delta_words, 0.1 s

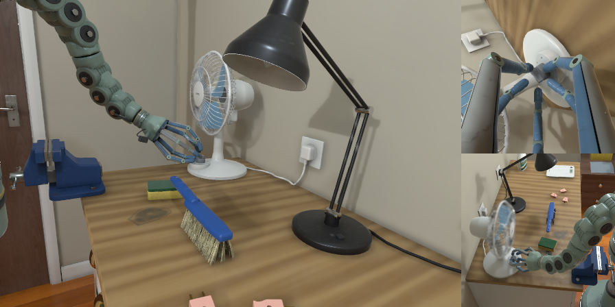R -103 255 927, 86 51 1, -17 26 95, 34, tips 0 -23 192, 22 -7 192, 13 18 191, -14 20 191, -22 -7 192. Camera 320, 2 26 97, 100 -6 0

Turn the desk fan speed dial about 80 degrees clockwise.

R left 14 up 10 open 1t500498500i502499500m501502500r501499500l499499500
